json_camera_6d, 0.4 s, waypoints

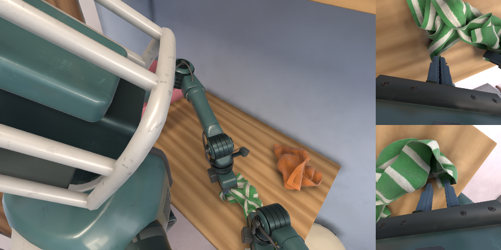R 191 369 604, -1 73 69, -8 68 -73, 24. L 126 219 683, 18 77 62, 25 57 -78, 2. Base. Camera 1475, 2 -69 -72
{"right": {"position": [0.191, 0.369, 0.604], "rotation": [0.997, 0.060, -0.046, -0.075, 0.685, -0.725], "gripper": 0.024}, "left": {"position": [0.126, 0.219, 0.683], "rotation": [0.951, -0.295, 0.090, 0.251, 0.570, -0.783], "gripper": 0.002}, "base": [0.000, 0.000, 0.000]}

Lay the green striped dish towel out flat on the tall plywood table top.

{"right": {"position": [0.192, 0.380, 0.613], "rotation": [0.997, 0.063, -0.048, -0.078, 0.686, -0.724], "gripper": 0.024}, "left": {"position": [0.126, 0.219, 0.683], "rotation": [0.951, -0.295, 0.089, 0.250, 0.570, -0.783], "gripper": 0.000}, "base": [0.000, 0.000, 0.000]}
